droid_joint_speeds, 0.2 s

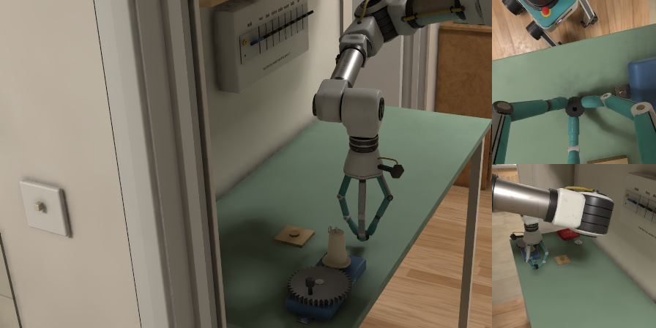R joints 72 45 -98 112 -111 76 -129, 380 -123 33, 0 -1 -100, 94 33 -1, 20, tips 0 -16 199, 15 9 199, -14 7 199. Torso joints 481. Base. Camera 562 1262 844, 4 -91 -42, -100 -2 -6

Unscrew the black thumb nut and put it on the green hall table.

[-0.08, -0.02, -0.03, -0.07, -0.08, -0.08, -0.01, 0.97, 0.000, -0.010, 0.005, 0.005, 0.000, 0.005, -0.010, 0.005, 0.005, 0.000, 0.000, 0.000, 0.00]
